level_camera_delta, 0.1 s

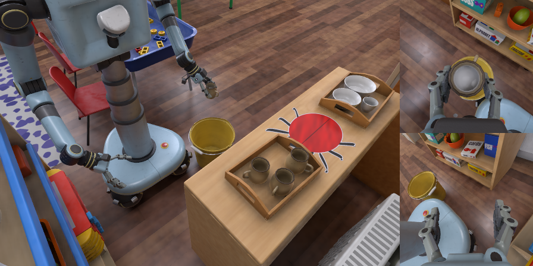R -320 899 574, 75 66 7, -9 20 -97, 104. L 51 869 1061, 59 79 -17, -28 0 -96, 62. Camera 1416, -1 75 66, 100 1 0

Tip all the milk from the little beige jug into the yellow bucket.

R499521500500500500500 L499520501500500500486
